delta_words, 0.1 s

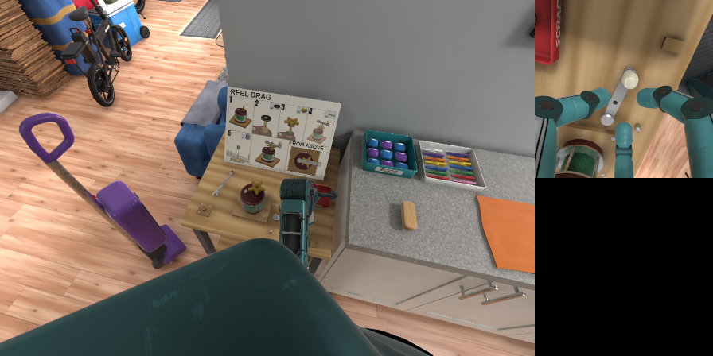R 102 725 378, 0 100 -1, -49 0 -87, 35, tips 0 -25 152, 21 12 152, -25 14 152. Base. Head 66 54. Camera 807, 0 81 59, 100 0 0

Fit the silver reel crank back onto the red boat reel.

R right 11 down 13 near 8 tipaway 0 open 3t500497500i503502501m502499500 B500500500
